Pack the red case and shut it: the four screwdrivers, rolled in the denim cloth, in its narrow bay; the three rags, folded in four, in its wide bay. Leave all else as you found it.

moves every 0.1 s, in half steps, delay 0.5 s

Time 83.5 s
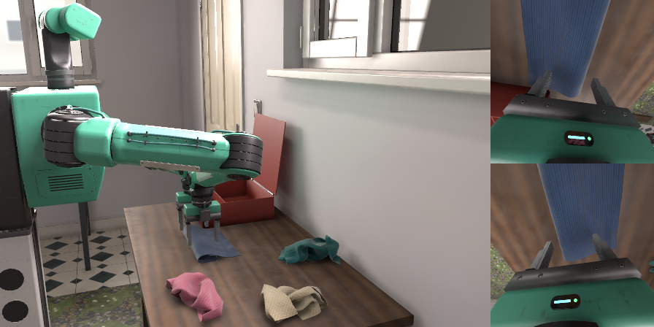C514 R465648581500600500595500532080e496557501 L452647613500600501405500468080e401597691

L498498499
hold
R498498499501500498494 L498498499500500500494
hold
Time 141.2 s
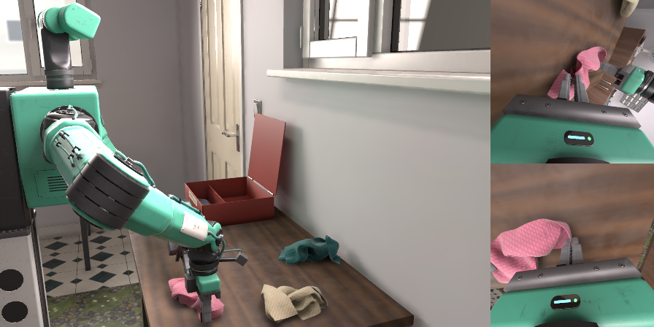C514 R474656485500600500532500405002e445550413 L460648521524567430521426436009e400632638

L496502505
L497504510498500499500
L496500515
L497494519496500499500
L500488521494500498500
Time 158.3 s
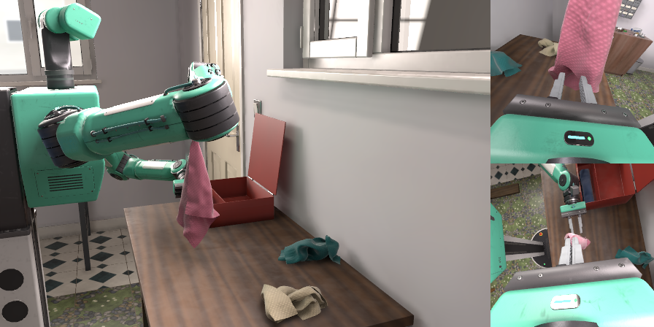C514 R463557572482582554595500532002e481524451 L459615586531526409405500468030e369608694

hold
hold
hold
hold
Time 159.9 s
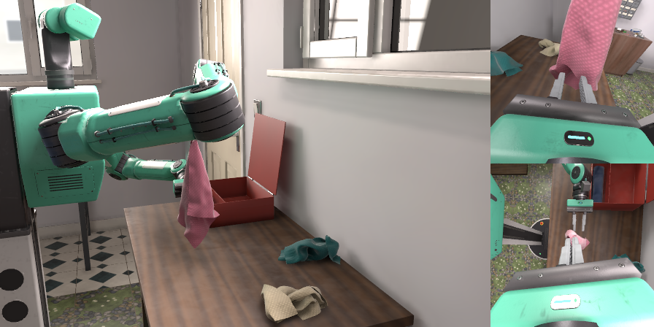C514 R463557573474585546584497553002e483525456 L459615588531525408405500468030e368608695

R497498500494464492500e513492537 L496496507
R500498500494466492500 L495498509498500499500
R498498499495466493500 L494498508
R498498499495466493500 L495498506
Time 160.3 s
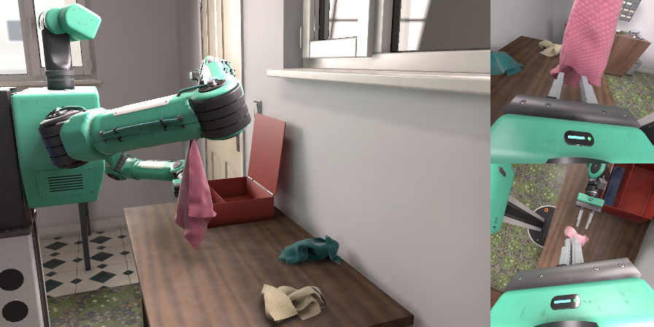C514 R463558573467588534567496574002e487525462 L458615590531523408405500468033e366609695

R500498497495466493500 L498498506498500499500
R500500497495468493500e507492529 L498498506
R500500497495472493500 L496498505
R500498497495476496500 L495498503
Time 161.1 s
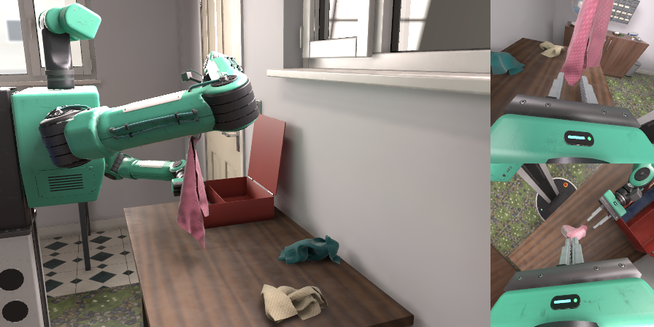C514 R463558573465593508520499598002e491524477 L457614593531521407405500468033e362608696

hold
hold
R498500496
hold
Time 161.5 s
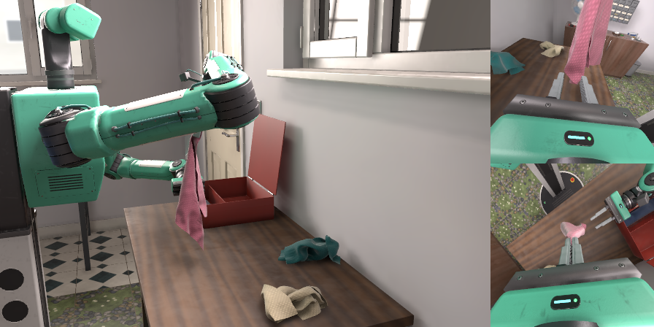C514 R464558573466594503511500599002e492523481 L456614594531521407405500468033e361608696

hold
hold
hold
hold
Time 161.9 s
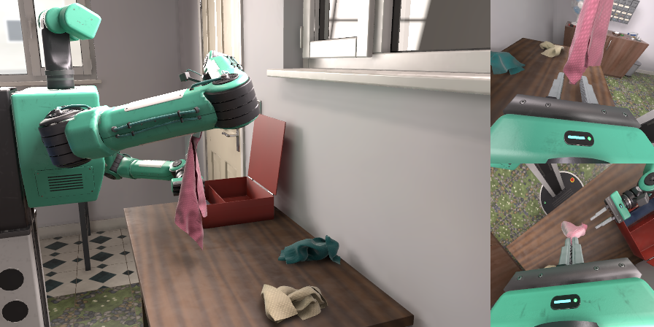C514 R463558573466594503511500599002e492523480 L456614594531521407405500468033e361608696

hold
hold
hold
hold
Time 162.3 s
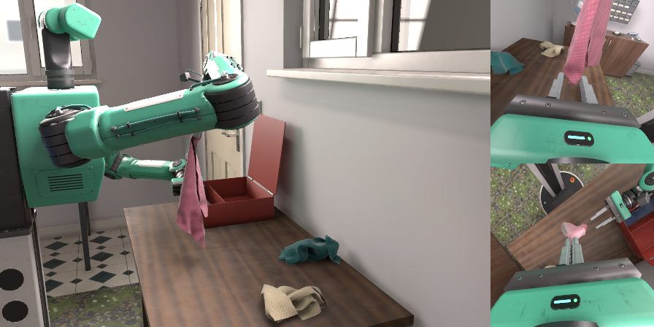C514 R464558572466594503511500599002e492523480 L456614594531521407405500468033e361608696

hold
hold
hold
hold
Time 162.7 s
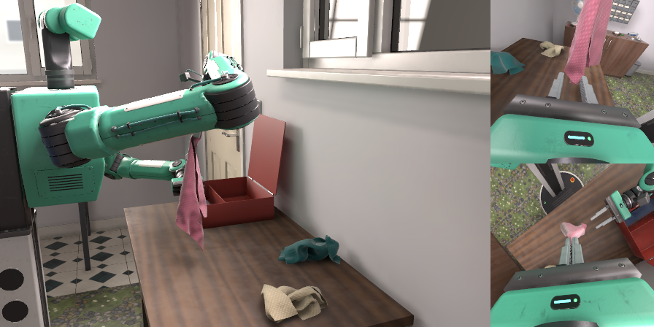C514 R464558572466594503511500599002e492523480 L456614594531521407405500468033e361608696

L489496491497492500496
L481492482497484500490
L477490478497482497500e483488511
L477490478497482497495e485486511
R498498499 L478490479498482499500e486490507
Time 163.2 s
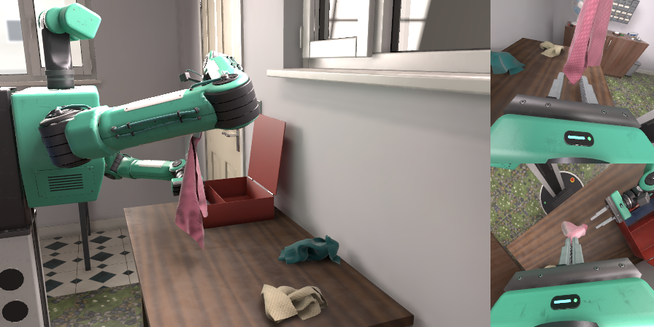C514 R464558572466594503511500599002e492523480 L456614594531521407405500468033e361608696

L480490480498484499500e489494504
L486492488498490499500e495498503
hold
hold
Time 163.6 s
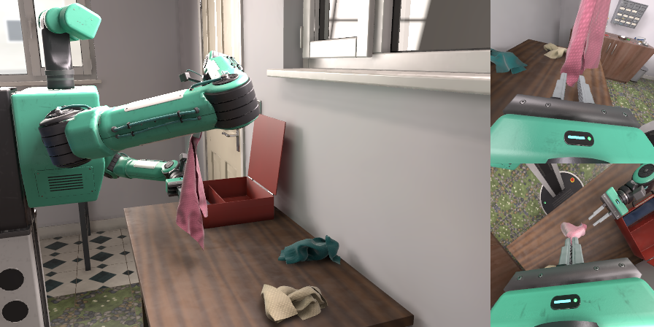C514 R463558572466594503511500599002e492523480 L453613591540519410409500459023e358606697

hold
hold
hold
L500498487
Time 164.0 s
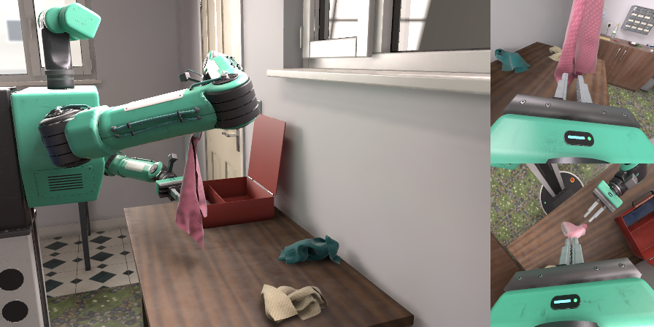C514 R463558572466594503511500599002e492523480 L449611587550517415414500449018e355605699

L502498479500500500497
L505498475
L505500475
L507500477
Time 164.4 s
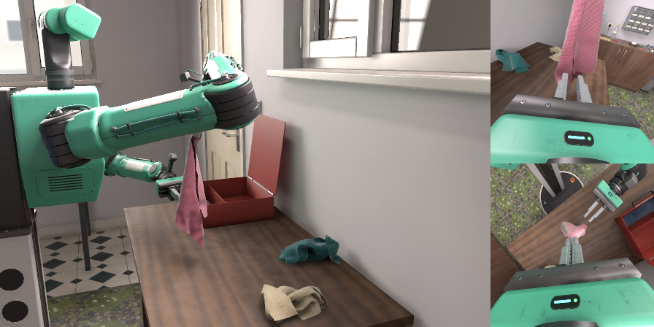C514 R464558572466594503511500599002e492523480 L450611587550518415414500449018e355605699

L508500478
L508502481
L507502485
hold
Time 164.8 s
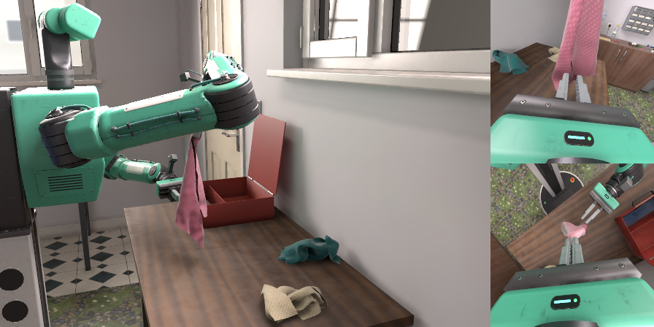C514 R464558572466594503511500599002e492523480 L451611583550517415414500449015e357608696

L500498497
hold
hold
hold
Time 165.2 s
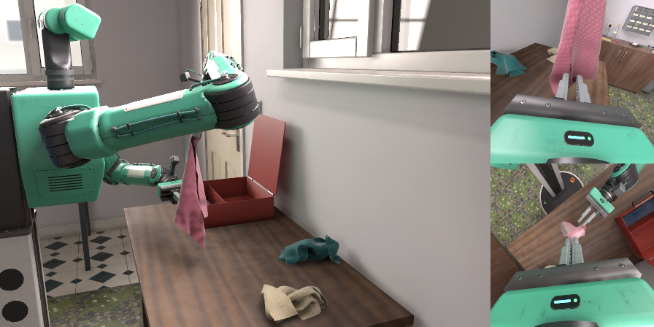C514 R464558572466594503511500599002e492523480 L453612579550517415414500449015e360612692

hold
L497498497500500500485
hold
hold
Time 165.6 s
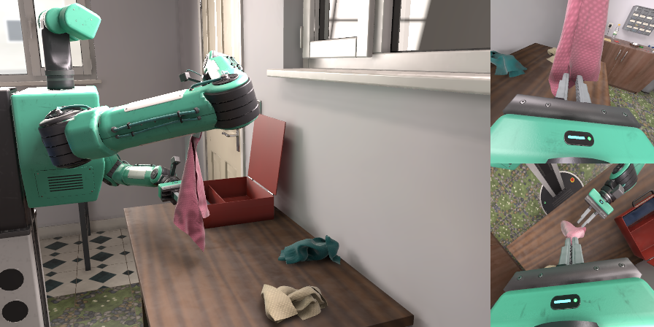C514 R463558572466594503511500599002e492523480 L453612579550517415414500449015e361613691

hold
hold
hold
hold
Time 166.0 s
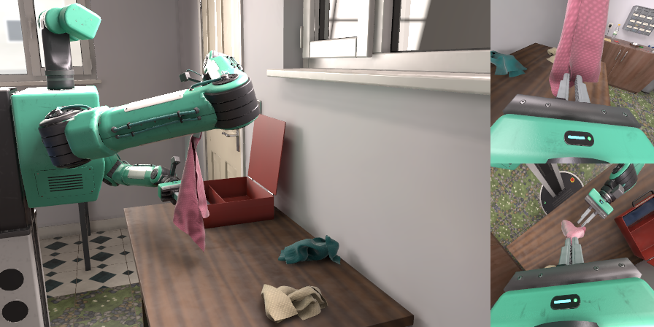C514 R464558572466594503511500599002e492523480 L453612579550517415414500449003e361613691

hold
hold
hold
R495504496500510500500 L494496516509502505500
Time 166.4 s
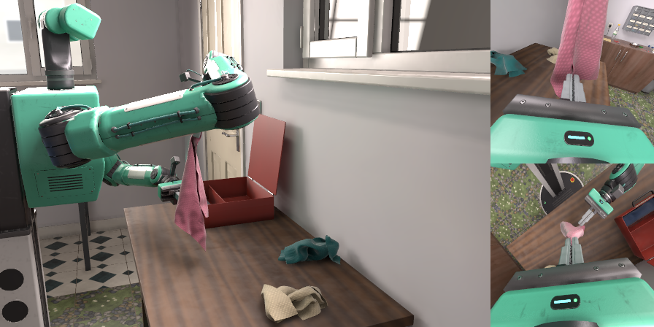C514 R464558572466594503511500599002e492523480 L453612578550517415414500449002e361613691

R494508492501520498500 L489492532518504510500
R493512489500526497500 L485490537522506511500
R493512489500528497500 L483490535524506512500
R495514488500528497500 L485486537525506513500
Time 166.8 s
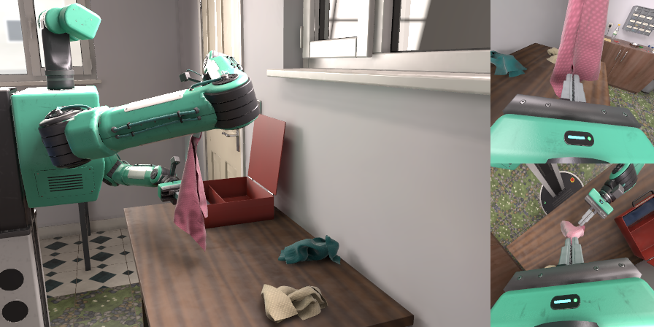C514 R464558572466594503511500599002e492523480 L453612578550517415414500449002e361613691

R496518486500530497500e490498471 L486482535527506515500
R496520483498532496500e489494470 L486482532530508515500
R494520482497532497500e490498471 L484480531530508515500
R495522478497532497500 L484476531530506515500
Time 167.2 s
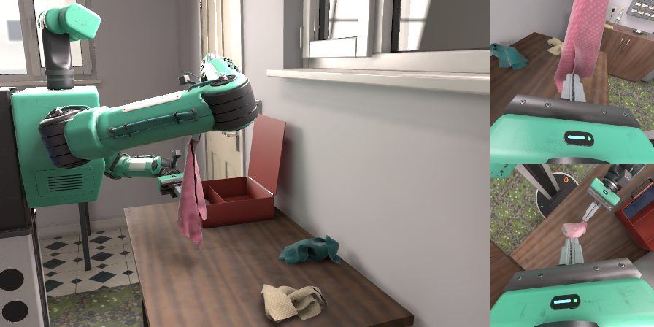C514 R463560571468595508526500596002e491523476 L451611585546532417412500452002e361608696

R495524478498532496500 L484472528531506513500
R497526476498532496500 L485470527532508514500
R495528475497532497500 L485470524531508516500
R497530476497532497500 L488468521531506513500
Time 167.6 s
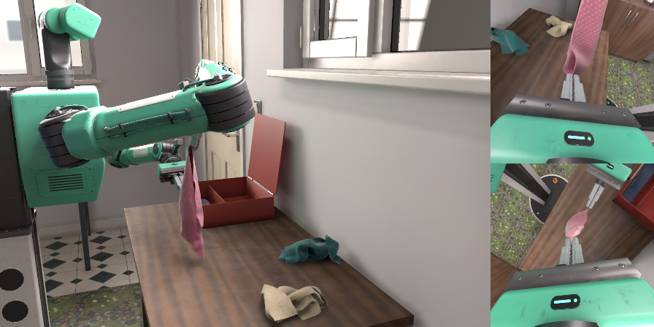C514 R462564568473595514548500588002e489523470 L448608594537554424410500456002e366598703

R495532478497532497500 L489468519531506513500
R494534482497532497500e491504479 L487468518531506513500
R494534482497530497500e492502485 L489468517532504511500
R494534485497528497500e495506488 L490466515531504510500
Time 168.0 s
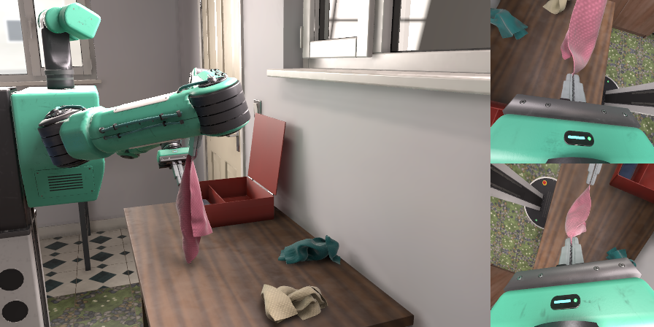C514 R461570563480596519568500573002e487524462 L445602601526574438408500461002e376589706

R496536486497528497500 L490466512528504510500
R495536488497526497500 L489470509525504511500
R493532489497522497500 L492472509522504508500
R495518493497514497500 L496482505515502504500
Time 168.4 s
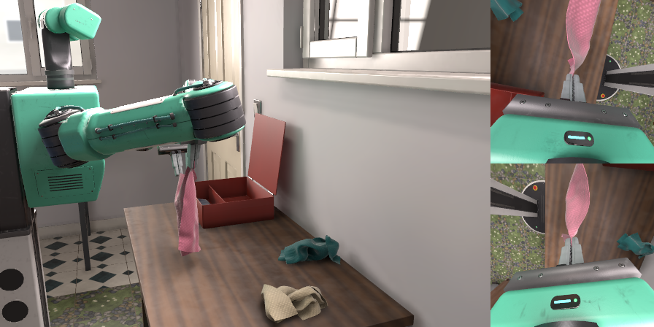C514 R461578559487597521584500554002e484525457 L442595605516589457406500465002e390580705

hold
R497498500500500500500
hold
hold
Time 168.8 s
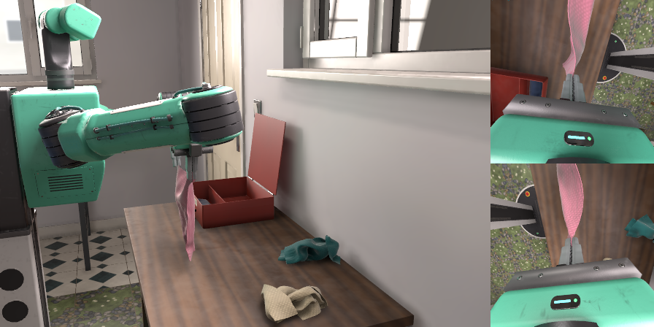C514 R460586556492598520593500536002e483527454 L441589608508597477406500467002e404571702

hold
hold
hold
hold
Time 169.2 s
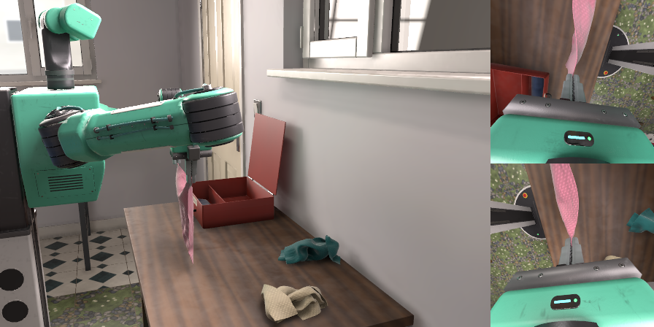C514 R460588555494598520595500532002e483527454 L440587609507598481405500468002e408568700

hold
hold
hold
hold
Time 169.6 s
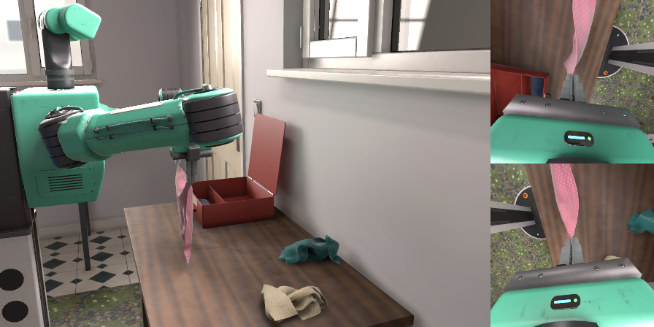C514 R460588555494598520595500532002e483528454 L441587609507598481405500468002e408568700

hold
hold
hold
hold
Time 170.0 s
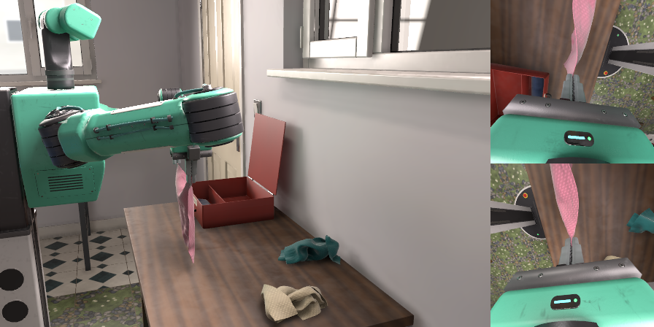C514 R460588555494598520595500532002e483528454 L441587609507598481405500468002e408568700

hold
hold
hold
hold
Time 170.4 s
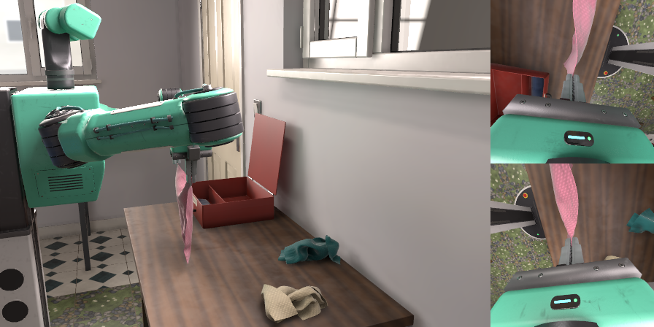C514 R460588555494598520595500532002e483528454 L441587609507598481405500468002e408568700

hold
hold
hold
hold
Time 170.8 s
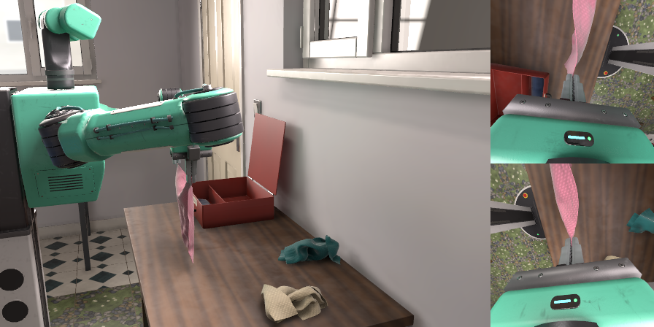C514 R460588555494598520595500532002e483528454 L441587609507598481405500468002e408568700

hold
hold
hold
hold
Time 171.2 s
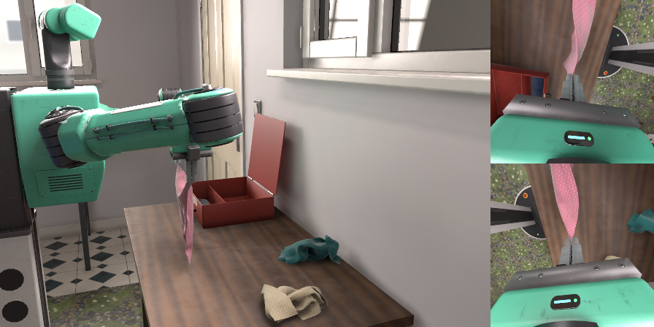C514 R460588555494598520595500532002e483528454 L441587609507598481405500468002e408568700

hold
hold
R513506503498500499500 L510506506
R529512506496500499500 L525512513502500501500
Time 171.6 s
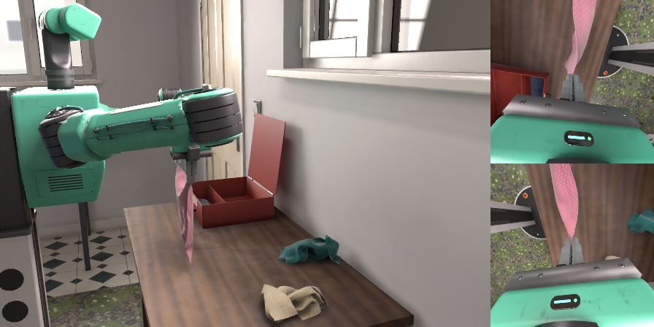C514 R460588555494598520595500532002e483528454 L441587609507598481405500468002e408568700

R535514508 L533516517504500501500
R538516508497500497500 L535518517504500501500
R539520509497500497500e508504515 L537520515504500501500
R541526511 L538524514
R541530514497502497500 L541530514503500500500
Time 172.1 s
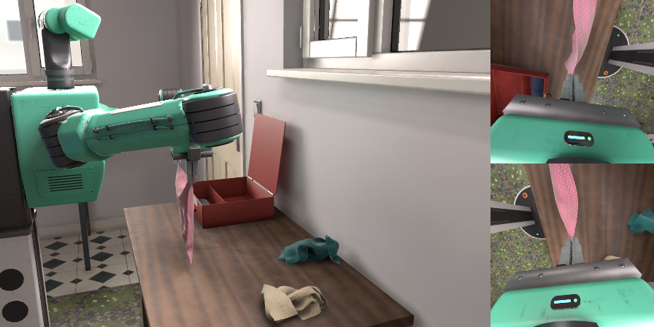C514 R461588556494598519595499532002e484528455 L442588609507598481405500468002e407569700

R542534515 L544536516
R544538516498500499500 L544538516503500500500
R544540516497500500500 L544540516503500500500
R542538515497500497500 L544540513503500500500
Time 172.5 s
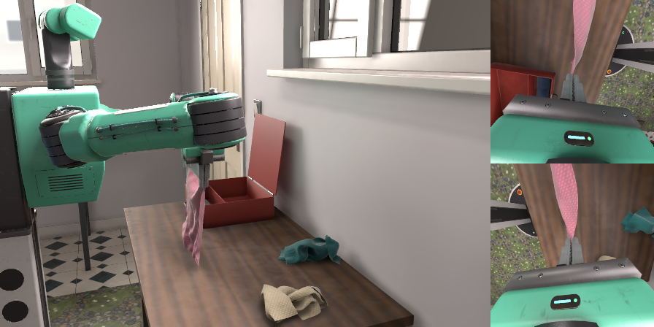C514 R470593558494598517595500533002e485529457 L450592613505599484405500468002e408570700

R542538515e511512525 L542538515503500500500
R541536514498500499500 L541536514
R541534514 L538536514503500500500
R538534514498500499500 L537534513
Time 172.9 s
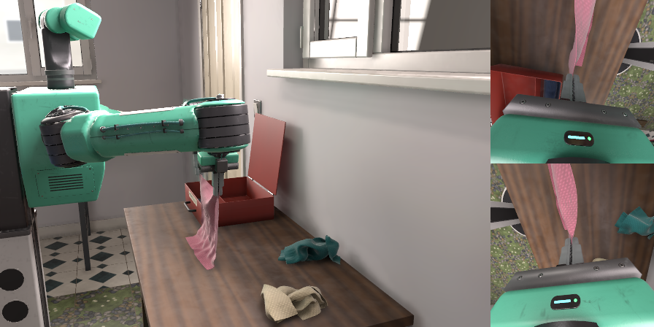C514 R480601561495599515595500532002e488533461 L460600617505599485405500467002e408573699

R535532511497500497500 L537532513503500500500
R533532510 L535532511
R532528511498502499500 L532530511503500500500
R531526510 L528528510
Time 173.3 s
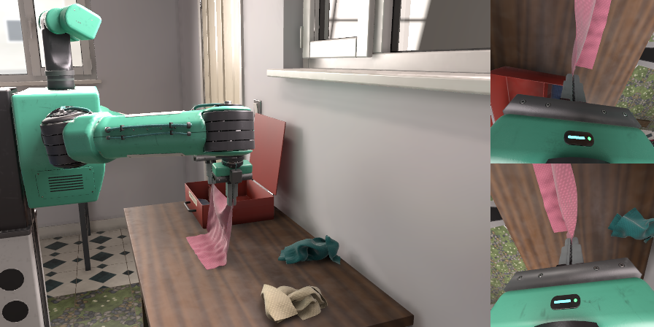C514 R490610564496599513595500532002e490537467 L470609620504599487405499468002e410576697

R525524508498500499500 L525524508
R515514504 L515514504501500498500
hold
hold
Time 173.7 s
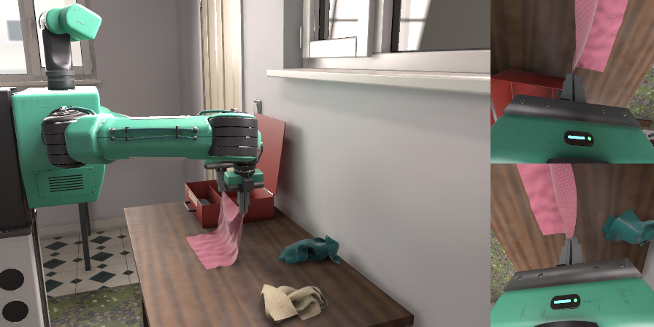C514 R498617567496599511595500533002e492541472 L479617623503599489405500468002e412579694

hold
hold
hold
R499498502
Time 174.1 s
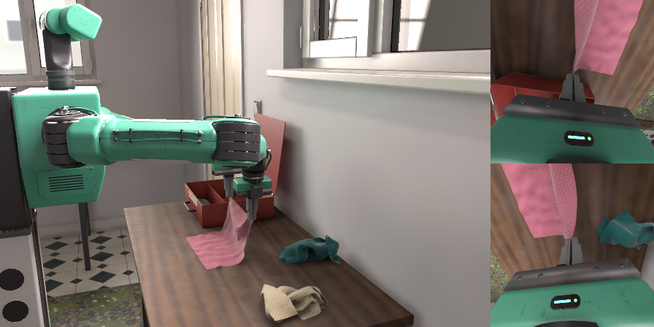C514 R504623569496599510595500532002e493544475 L484622625503599490405500468002e413580692

L500498500
hold
hold
hold
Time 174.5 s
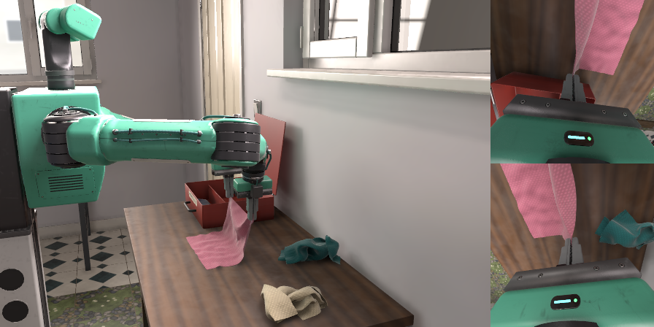C514 R504623569497599510595500532002e493544475 L484622625504599490405500468002e413580692

R496500499 L496500499
R487506494501500496500 L484506497503500497500
R477514491502500491500e498498493 L472514492504500493500
R471518488502500488500 L467516490505502491500
R469520487500500487500 L465518492506500490500
R469522487502502486500 L464520490508500488500
